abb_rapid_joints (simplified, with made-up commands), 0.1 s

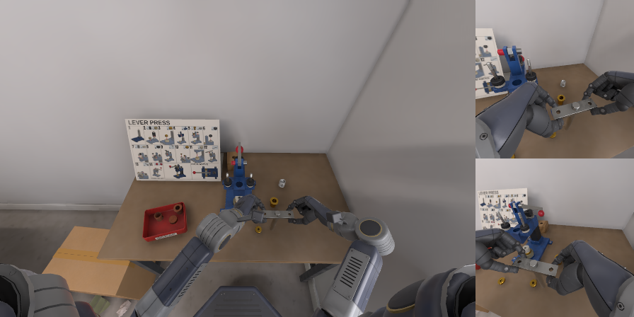R joints 64 -13 -26 114 46 -89 -19, 374 -182 160, 2 66 -75, 100 -3 0, 11, tips 15 29 124, 16 65 126, 6 45 62, -10 43 56, -22 42 51. L joints -43 -5 2 110 -1 -53 54, 376 -88 163, 0 -63 -78, -100 1 -1, 11, tips 15 -28 124, 15 -63 126, 7 -45 63, -10 -42 56, -22 -42 51. Torso joints 653. Base. Head 0 49. Camera 111 -1 752, 66 0 -75, 0 -100 0
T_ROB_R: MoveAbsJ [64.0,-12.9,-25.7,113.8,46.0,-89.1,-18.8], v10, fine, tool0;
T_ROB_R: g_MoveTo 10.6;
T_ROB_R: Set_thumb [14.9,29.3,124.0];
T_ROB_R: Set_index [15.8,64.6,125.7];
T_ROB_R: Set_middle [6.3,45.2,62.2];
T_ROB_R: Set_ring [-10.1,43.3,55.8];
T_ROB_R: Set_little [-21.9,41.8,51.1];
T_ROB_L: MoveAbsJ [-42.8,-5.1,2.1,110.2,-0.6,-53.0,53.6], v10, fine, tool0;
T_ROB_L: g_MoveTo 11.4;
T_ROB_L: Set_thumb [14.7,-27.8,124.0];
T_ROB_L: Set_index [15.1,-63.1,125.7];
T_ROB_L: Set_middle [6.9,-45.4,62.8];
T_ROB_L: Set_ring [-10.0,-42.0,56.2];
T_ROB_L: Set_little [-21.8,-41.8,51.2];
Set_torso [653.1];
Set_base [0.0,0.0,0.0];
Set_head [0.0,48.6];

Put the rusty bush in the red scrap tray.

T_ROB_R: MoveAbsJ [64.0,-12.8,-25.6,114.0,46.3,-89.5,-18.5], v30, fine, tool0;
T_ROB_R: g_MoveTo 0.0;
T_ROB_R: Set_thumb [17.2,46.4,118.9];
T_ROB_R: Set_index [18.0,46.9,120.3];
T_ROB_R: Set_middle [6.2,45.3,62.2];
T_ROB_R: Set_ring [-10.3,43.6,55.6];
T_ROB_R: Set_little [-21.3,41.0,51.4];
T_ROB_L: MoveAbsJ [-42.9,-4.7,1.9,110.6,-0.9,-54.2,53.8], v40, fine, tool0;
T_ROB_L: g_MoveTo 0.0;
T_ROB_L: Set_thumb [16.2,-46.2,118.3];
T_ROB_L: Set_index [18.2,-44.1,119.3];
T_ROB_L: Set_middle [6.9,-45.5,62.6];
T_ROB_L: Set_ring [-10.4,-41.6,56.7];
T_ROB_L: Set_little [-21.5,-42.0,51.3];
Set_base [0.0,0.1,0.0];
